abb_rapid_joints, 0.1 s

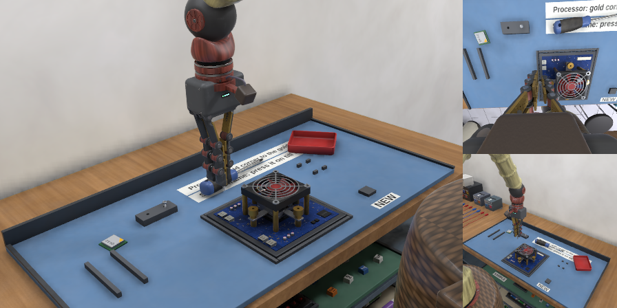R joints -27 13 33 98 0 35 14, 495 232 134, 0 0 -100, 22 -98 0, 8. Torso joints 253. Camera -304 622 596, 80 -41 -43, -48 -88 -4
MoveAbsJ [-26.6,13.2,33.1,98.3,-0.2,35.4,14.0], vmax, fine, tool0;
g_MoveTo 7.5;
Set_torso [253.3];

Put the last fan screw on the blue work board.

MoveAbsJ [-28.2,18.5,31.0,91.5,0.1,38.4,15.4], vmax, fine, tool0;
g_MoveTo 0.0;
